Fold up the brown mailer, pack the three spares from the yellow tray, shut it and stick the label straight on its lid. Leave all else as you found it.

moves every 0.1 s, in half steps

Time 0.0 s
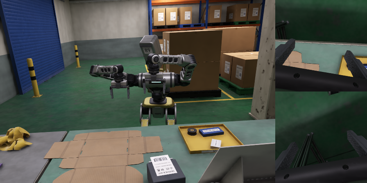C518 R457622592500600500599500486110e406578641 L517601548500600500599500486110e579559582

hold
R500498500 L500498500
R500490500e500490500 L500490500e500490500
R500478500e500476500 L500478500e500476500
R500468500e500466500 L500468500e500466500
R500460500e500462500 L500460500e500462500
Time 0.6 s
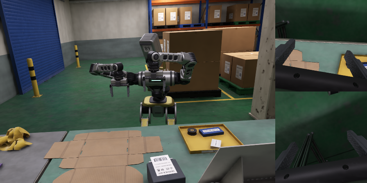C518 R457617591500600500599500486110e406574641 L517596548500600500599500486110e579555582

R500452500e502458499 L500450500e498458501
R500450500e502456499 L500448500e497456502
R500454500e500458500 L500456500e498458501
R500460500e500460500 L500460500e500460500
R500460500e500460500 L500460500e500460500
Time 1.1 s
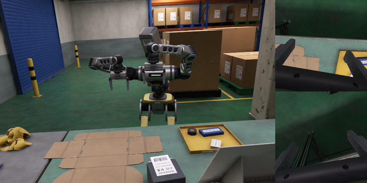C518 R457605591500600500599500486110e406562641 L517583548500600500599500486110e579543582

R500458500e500460500 L500458500e500460500
R500460500e500460500 L500462500e500460500
R500464500e500460500 L500464500e502460499
R500462500e500460500 L500462500e502460499
R500458500e500460500 L500458500e500460500
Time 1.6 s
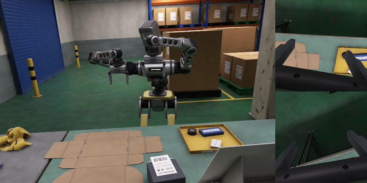C518 R457594591500600500599500486110e406551641 L517572548500600500599500486110e579532582

R500460500e500460500 L500460500e500460500
R500462500e500460500 L500460500e500460500
R500462500e500460500 L500460500e500460500
R500458500e500460500 L500458500e500460500
R500460500e500460500 L500462500e500460500
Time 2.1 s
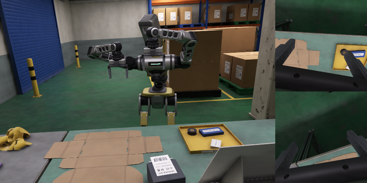C518 R457582591500600500599500486110e406540641 L517561549500600500599500486110e579521582

R500462500e500460500 L500464500e500460500
R500460500e500460500 L500460500e500460500
R500460500e500460500 L500460500e500460500
R500466500e500462500 L500464500e502462499
R500474500e498464501 L500474500e503464498
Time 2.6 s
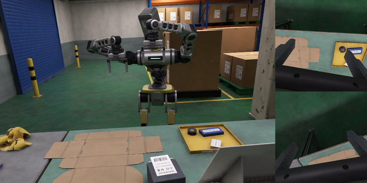C518 R457572591500600500599500486110e406529641 L517551549500600500599500486110e579510582

R500484500e498476501 L500484500e503476498
hold
R500498500
hold
hold
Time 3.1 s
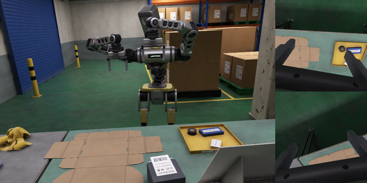C518 R457570591500600500599500486110e406526641 L517549548500600500599500486110e579507582

L500498500
B500500499
B500500494
B501500486
B501500476
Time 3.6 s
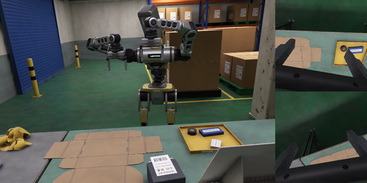C518 R455570593500600500599500483110e405526643 L514549549500600500599500483110e578507581

R498500501 B501500466
B502500456
L498498501 B502500448
B502500442
R498500501 L498500501 B503500436
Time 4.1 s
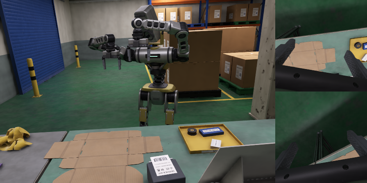C518 R444570608500600500594500465110e404526664 L492549553500600500594500465110e563507573

L499500501 B503500430
B503500425
B503499422
B503499420
B503500420
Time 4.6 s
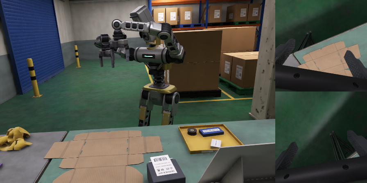C518 R431570634500600500579500439110e410527699 L462549567500600500579500439110e536507566

B503500421
B503500423
B503500426
B503500430
B503500435
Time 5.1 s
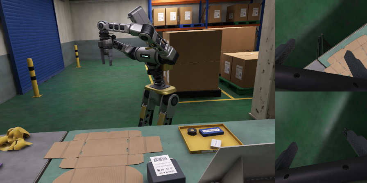C518 R427570661500600500559500419110e425527730 L438549588500600500559500420110e508507567

B502500441
B502500449
B502500458
R500500498 L500500498 B501500466
B501500475
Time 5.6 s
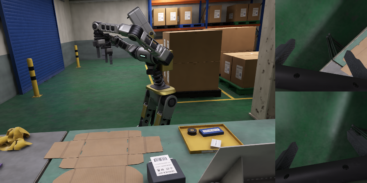C518 R429570677500600500545500411110e439526747 L427549604500600500545500411110e491507571

B501500485
R500500498 L502500498
B506500500
B516500501
B527500501
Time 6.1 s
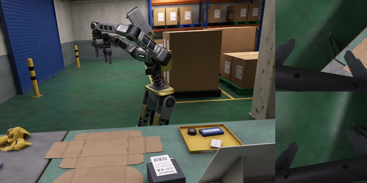C518 R425570677500600500544500410110e439526748 L423548603500600500544500410110e486507571

B537500502
B545500503
L498500498 B553500503
B559500503
B563500503
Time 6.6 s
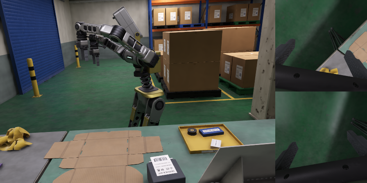C518 R400570664500600500545500410110e415526735 L398548590500600500545500410110e464507559

B566500504
B567500504
B566500504
B563500503
B560500503
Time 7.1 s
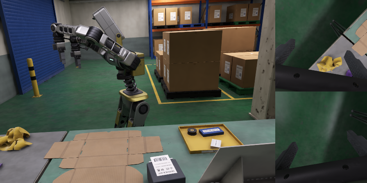C518 R367570646500600500546500411110e381526718 L366549572500600500546500411110e433507542

B554500503
B547500503
B538500502
B529500501
B519500501
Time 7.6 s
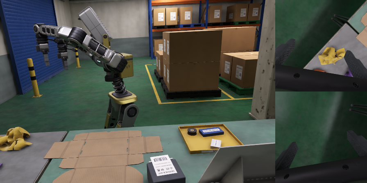C518 R348570635500600500546500411110e359526706 L347549561500600500547500411110e412507531

B509500501
B502500504
B499500510
B499500520
R498500498 B500500529
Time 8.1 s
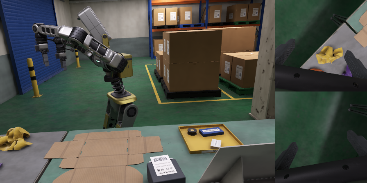C518 R346570630500600500550500414110e354526702 L349548557500600500550500414110e413507529

B501500537
L500500498 B501500545
B501500553
R500500498 L502500498 B501500559
B501500565
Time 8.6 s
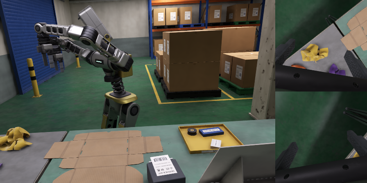C518 R345570610500600500566500425110e340526684 L362549539500600500566500425110e429507524

L501500498 B501500570
B501500574
B500500577
B500501580
B501501581
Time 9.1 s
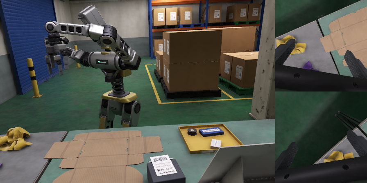C518 R351570581500600500585500447110e325526651 L388549518500600500585500447110e456507523

B501500581
B501500580
B500500578
B500500575
B500500571
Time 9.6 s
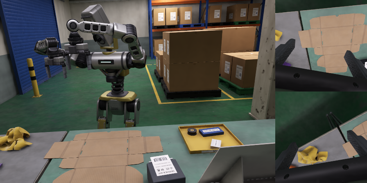C518 R365570554500600500597500475110e319526613 L419549505500600500597500475110e483507530

B501500566
B501500561
B501500555
B500500547
L498500501 B500500539
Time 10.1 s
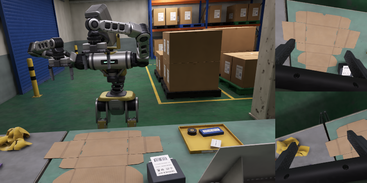C518 R379570538500600500600500495110e323526584 L443549501500600500600500495110e501507540

B500500531
R498500501 B500500523
B500500514
L498500501
R498500501
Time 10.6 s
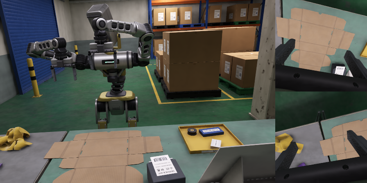C518 R384570535500600500600500501110e325526575 L449549501500600500600500501110e506507544

hold
hold
L500500500
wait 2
E503503
E521517
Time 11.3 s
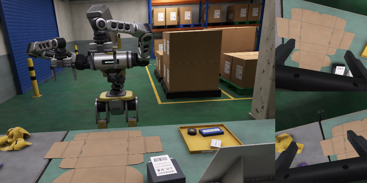C518 R383570535500600500600500501110e325526576 L449549501500600500600500501110e506507544

E550540
E575561
E584568
E569556
hold
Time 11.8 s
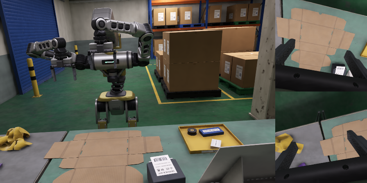C518 R383570535500600500600500501110e325526576 L449549501500600500600500501110e506507544

hold
hold
hold
hold
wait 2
R503528460494518494460 L522536476494482506470
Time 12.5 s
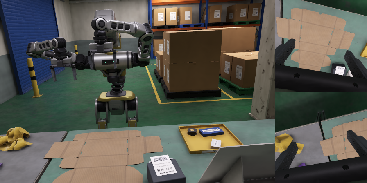C518 R383570535500600500600500501110e325526576 L449549501500600500600500501110e506507544

R505556422488538488460 L547572451488462512500
R507566404488544486466 L559590439488454514500
R507566404486544486500e510510470 L557586441486454514500
R505566406484544486500e512508468 L553584445486456514500
R505564406484544486500e517508464 L555584445486456514500
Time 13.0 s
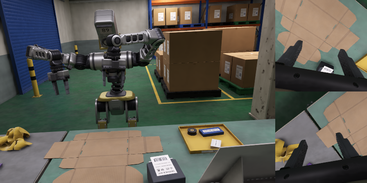C518 R385586511510599487593486465064e327530568 L463570487491599486591514539080e522515542

R505564404486546486500e519514460 L557586441486456512500
R505564404486546486500e521518456 L557584441486456512500e532530498
R503564404484544486500e525518454 L557584443486456514500e528530496
R503564404484544486500 L559582443486456514500
R503564404484544486500 L559584443486454514500
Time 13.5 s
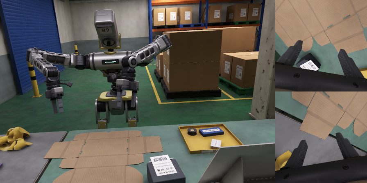C518 R386604486513595470568470433064e334534555 L479594471488594469565531570080e531525541

R503564404484546486500 L559584443486454512500e518554488
R501564406484546486500 L559584443486456512500e516562486
R501564406484544486500 L559582443484456514500e514568486
R501564404484544486500 L561582443484456514500e504564486
R501564404486544486500 L559584443486456512500e492564486
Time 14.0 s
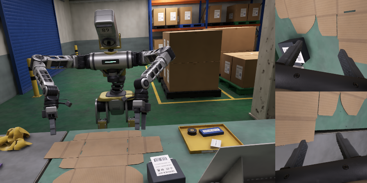C518 R387622460509588453531453417064e347544541 L495617455493588453526547584080e535541537

R501564406486546486500 L559582441486454512500e488578486
R501558412486542486500 L555576445486458512500
R503536446488526492500 L536548467490474508500
L512514488
R498498498
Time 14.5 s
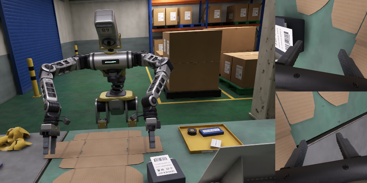C518 R387634443502583444503444417064e360556533 L506632445501583444497556583080e532555535

hold
hold
hold
hold
L498498500
hold
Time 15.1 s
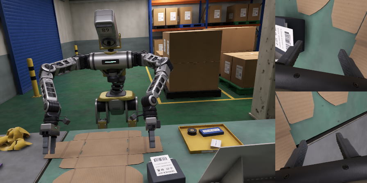C518 R387633443502583444503444417064e360556533 L506632445501583444498556583080e532555535

hold
hold
R500526494 L500526496
R500550492 L500550492
R500548494 L500550494
R500530498 L500528500
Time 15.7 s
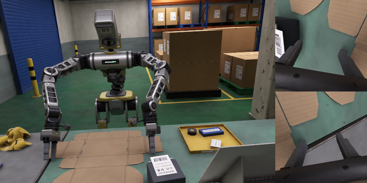C518 R387641442501583444503444417064e363561532 L506640444501583444498556583080e529561534

R500512510 L500512512
R500506526502500500500 L500504524
R499508544504500500500e464490513 L499506542504498500500
R501508558506500500500 L501508558508498500500e542492519
R503508568510500500500 L503508568510500500500
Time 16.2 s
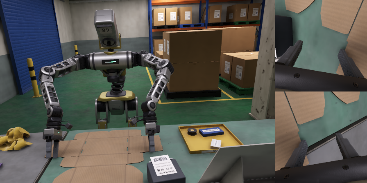C518 R387642449502583445503445417064e357559534 L506641451502584445497555584080e534559536

R503508572510500500500 L505508568508500500500
R505508572510500500500 L507508570510500500500
R505508572510500500500 L507510572510500500500
R503508566510500500500 L505508566510500500500
R501508556508500500500e470506522 L503508556
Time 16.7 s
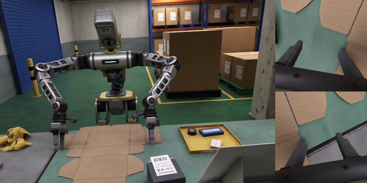C518 R388643467502587451503451413064e348555539 L507642469501587451497549587079e545555543

R499506536e478514516 L502506534506500500500
Le502494500
hold
hold
R512470508508500500500 L490466516500502504500
